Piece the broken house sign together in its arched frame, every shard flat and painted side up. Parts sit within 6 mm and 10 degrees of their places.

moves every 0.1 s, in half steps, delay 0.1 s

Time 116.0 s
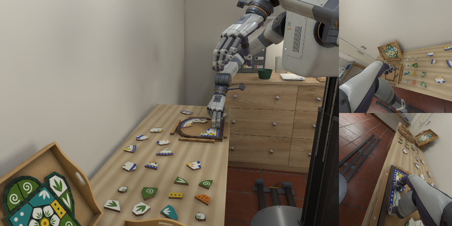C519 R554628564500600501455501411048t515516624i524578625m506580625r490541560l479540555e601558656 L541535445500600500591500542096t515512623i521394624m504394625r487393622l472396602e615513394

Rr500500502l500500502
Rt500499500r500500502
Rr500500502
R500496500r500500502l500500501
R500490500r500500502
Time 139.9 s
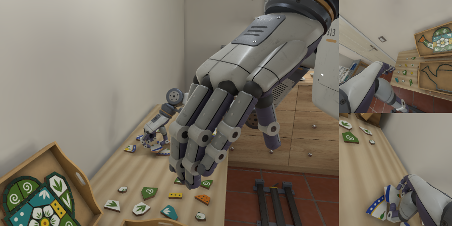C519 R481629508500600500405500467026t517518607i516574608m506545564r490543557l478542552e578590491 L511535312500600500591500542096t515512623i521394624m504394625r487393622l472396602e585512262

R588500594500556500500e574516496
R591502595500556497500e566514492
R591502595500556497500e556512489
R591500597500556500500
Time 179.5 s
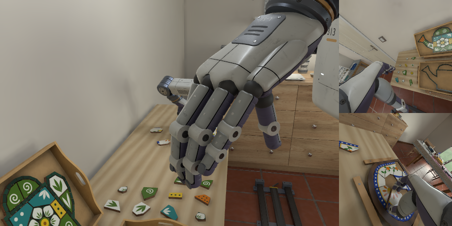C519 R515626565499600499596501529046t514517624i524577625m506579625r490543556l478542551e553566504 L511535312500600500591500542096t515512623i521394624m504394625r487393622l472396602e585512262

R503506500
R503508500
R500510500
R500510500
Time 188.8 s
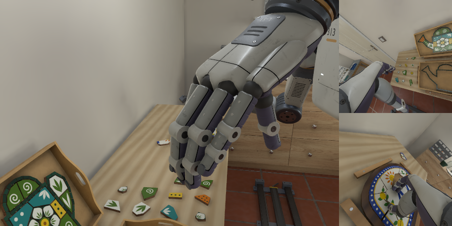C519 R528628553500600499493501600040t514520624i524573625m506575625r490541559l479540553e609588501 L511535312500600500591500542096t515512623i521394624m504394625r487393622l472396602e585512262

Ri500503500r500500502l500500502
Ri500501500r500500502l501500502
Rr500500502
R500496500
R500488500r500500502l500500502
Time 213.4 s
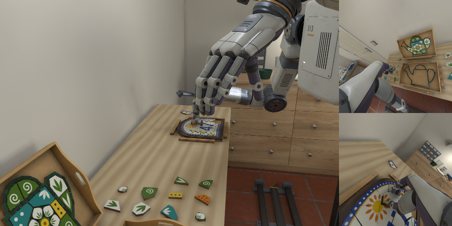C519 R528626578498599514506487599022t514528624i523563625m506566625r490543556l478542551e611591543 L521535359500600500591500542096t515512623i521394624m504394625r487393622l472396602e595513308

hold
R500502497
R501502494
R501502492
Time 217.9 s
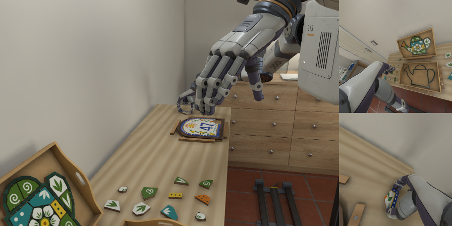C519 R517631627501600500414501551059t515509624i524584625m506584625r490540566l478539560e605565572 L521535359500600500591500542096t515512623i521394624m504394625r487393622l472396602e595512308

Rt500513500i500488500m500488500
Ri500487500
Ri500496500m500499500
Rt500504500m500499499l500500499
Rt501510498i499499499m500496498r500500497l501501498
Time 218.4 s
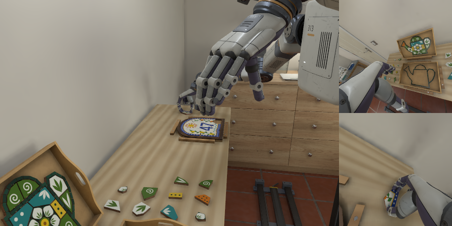C519 R517631628500600500414500551049t514513625i524576625m506579626r490540566l478539560e605565572 L521535359500600500591500542096t515512623i521394624m504394625r487393622l472396602e595512308

Rt502516497i499494499m500491498l501500497
Ri499493499r500500497l501501497
Rr500500497
Rr500500497l501500498
Rr500500497l500500498
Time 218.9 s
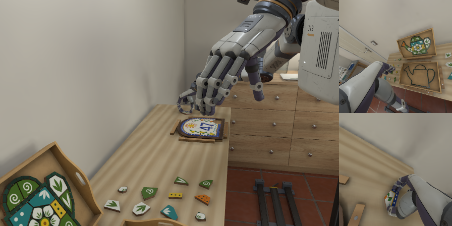C519 R517631627500600500414500551049t515514624i524577625m506580625r490540563l479540556e605565572 L521535359500600500591500542096t515512623i521394624m504394625r487393622l472396602e595512308

Rr500500497l500500498
hold
R500502500r500501497l500501498
R500498500
R500492500
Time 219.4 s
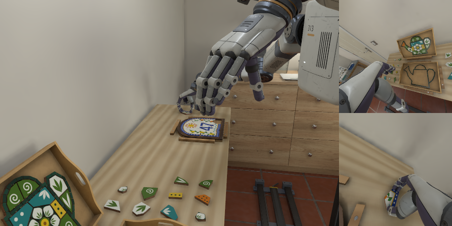C519 R517631627500600500414500551049t515515624i524577625m506580625r490541558l479540553e605565572 L521535359500600500591500542096t515512623i521394624m504394625r487393622l472396602e595512308

R500486500r499501498l500501498
R500480500
R503478498500502500500
R512478486500512500500r500502499
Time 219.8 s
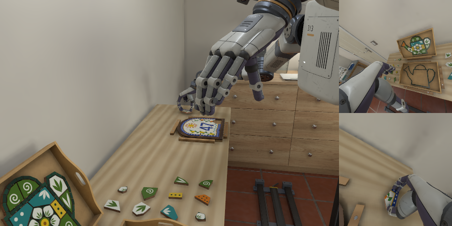C519 R517628627501600500414501551049t515515624i524577625m506580625r490542556l478542551e606564573 L521535359500600500591500542096t515512623i521394624m504394625r487393622l472396602e595512308

R525480467498524501500
R545488440498544501500e568542470
R565492420499562498500e573568444
R575496413500572500500
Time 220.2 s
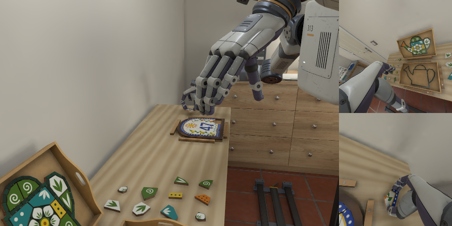C519 R524625618500600499428501569049t515515624i524577625m506580625r490543556l478542551e616567571 L521535359500600500591500542096t515512623i521394624m504394625r487393622l472396602e595512308

R576496410502576499500
R576500407500576500500
R574502409499574498500
R576504407499574498500
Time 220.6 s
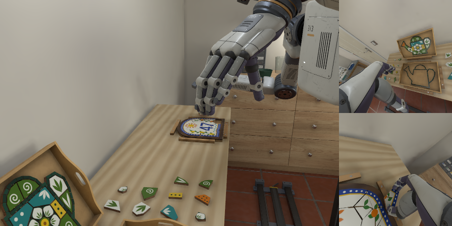C519 R540624600499600500473500596049t515515624i524577625m506580625r490543556l478542551e627581556 L521535359500600500591500542096t515512623i521394624m504394625r487393622l472396602e595513308

R573506410499570498500
R556508427499556498500e502534442
R537510448499538498500
R517508475498520497500
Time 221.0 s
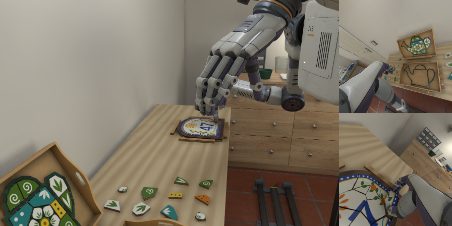C519 R554625584499600501517500598049t515515624i524577625m506580625r490543556l478542551e630590541 L521535359500600500591500542096t515512623i521394624m504394625r487393622l472396602e595513308

hold
R499502498
hold
hold
hold
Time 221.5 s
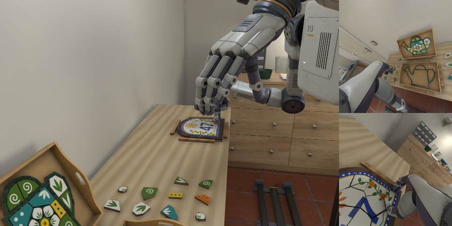C519 R555626582500600500523500597049t515515624i524577625m506580625r490543556l478542551e629592539 L521535359500600500591500542096t515512623i521394624m504394625r487393622l472396602e595513308

R501502502
R503504500
R503508500
R502510499
R500510500500498500500
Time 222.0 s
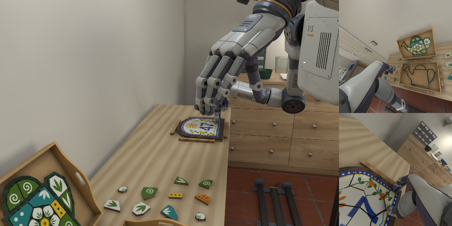C519 R555627582500600499523500597049t515515624i524577625m506580625r490543556l478542551e630592538 L521535359500600500591500542096t515512623i521394624m504394625r487393622l472396602e595513308

R500508500
hold
hold
hold
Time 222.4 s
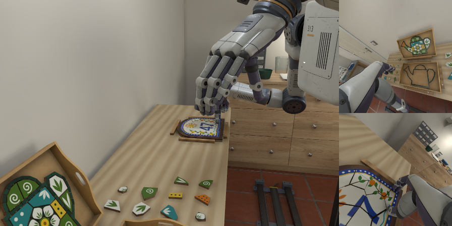C519 R555628582500600499522501598049t515515624i524577625m506580625r490543556l478542551e630592538 L521535359500600500591500542096t515512623i521394624m504394625r487393622l472396602e595513308

Rt501515498i499494500m500492498r500500501l500500501
Rt501508499i499498500m500496499r500498504l501498502
Rt501500500i500503500m500501500r500498507l501498505
Rt501497500i500505500m500502500r500498508l501498507
Rt500496500i500505500m500502500r500499506
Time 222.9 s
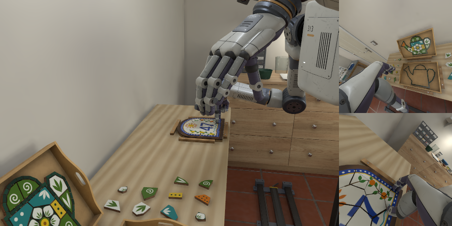C519 R555628582500600499522500598049t515515624i524578625m506580625r490542559l479540553e630592538 L521535359500600500591500542096t515512623i521394624m504394625r487393622l472396602e595513308

Ri500503500r500499503
Rr500500502l500500502
Rr500500501
R500496500r500500501
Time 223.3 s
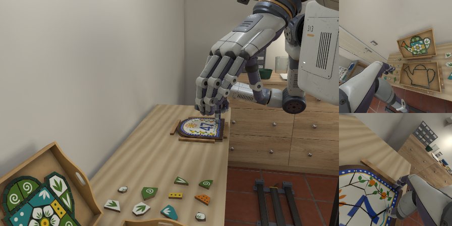C519 R555628582500600499522500598056t515511624i524583625m506582625r490540565l479539559e630592538 L521535359500600500591500542096t515512623i521394624m504394625r487393622l472396602e595513308

R500488500
R500476500
R500468500
R505452504496498505500t500501500
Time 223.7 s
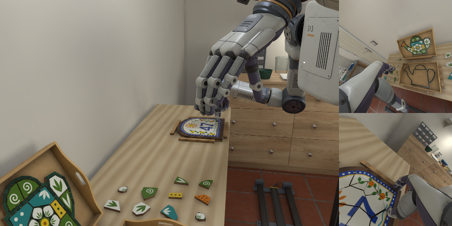C519 R555625582500600500522500598056t515511624i524583625m506582625r490540566l479539560e630592538 L521535359500600500591500542096t515512623i521394624m504394625r487393622l472396602e595513308

R516434508487496512500
R535436514473492520500e534488505
R553456521456488532500
R563468528448484541500
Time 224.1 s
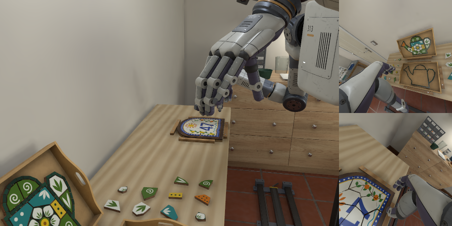C519 R560613584490598486517516597056t515512624i524583625m506582625r490540566l479539560e633590540 L521535359500600500591500542096t515512623i521394624m504394625r487393622l472396602e595513308

R567460530446484545500
R558456525454486539500e530488500
R540462518467490529500e531480515
R524476512479494518500e527480517
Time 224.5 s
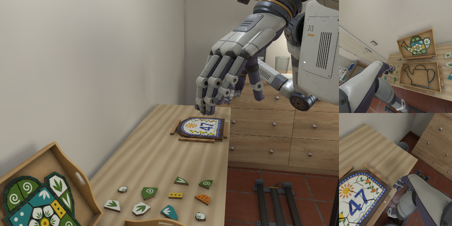C519 R571604588467581452498550586056t515512624i524583625m506582625r490540566l479539560e641589537 L521535359500600500591500542096t515512623i521394624m504394625r487393622l472396602e595513308

Re515488511
hold
R499500498
hold
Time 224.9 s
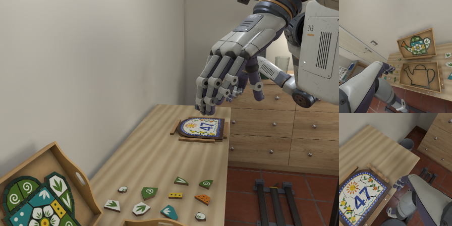C519 R573602589464576446493556583056t515512624i524583625m506582625r490540566l479539560e645586539 L521535359500600500591500542096t515512623i521394624m504394625r487393622l472396602e595512308

hold
hold
hold
hold
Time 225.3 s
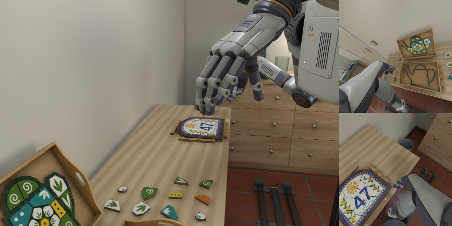C519 R573602589464576446493556583056t515512624i524583625m506582625r490540566l479539560e645586539 L521535359500600500591500542096t515512623i521394624m504394625r487393622l472396602e595512308

hold
hold
hold
hold
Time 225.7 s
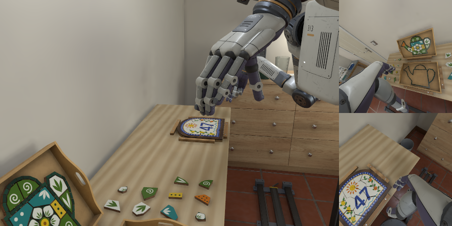C519 R573602589464576446493556583056t515512624i524583625m506582625r490540566l479539560e645586539 L521535359500600500591500542096t515512623i521394624m504394625r487393622l472396602e595512308

done
